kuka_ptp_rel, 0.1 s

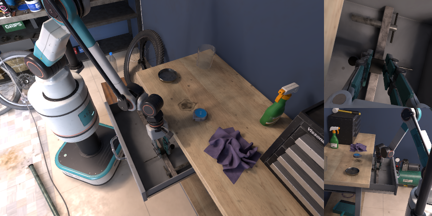R joints 7 42 152 -12 74 39, 646 -126 49, 24 -23 -94, -70 -71 0, 31. Torso joints 20. Camera 783 -531 873, -21 61 -77, 95 32 -1

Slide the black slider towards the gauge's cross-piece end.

GRIP(45.6)
